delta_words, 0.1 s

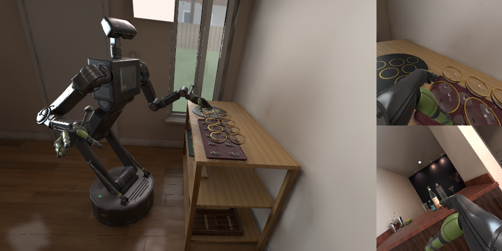R -330 355 528, 81 12 -58, -49 -40 -77, 96, tips 15 -12 123, 21 106 124, 4 106 125, -13 107 122, -28 104 102. L 183 447 1300, 55 63 -55, -71 0 -70, 96, tips 15 12 123, 21 -106 124, 4 -106 125, -13 -107 122, -28 -104 102. Base. Camera 1386, 4 42 91, 100 -9 0

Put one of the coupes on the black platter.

R right 0 L right 8 down 9 near 8 tipaway 0 B500500500
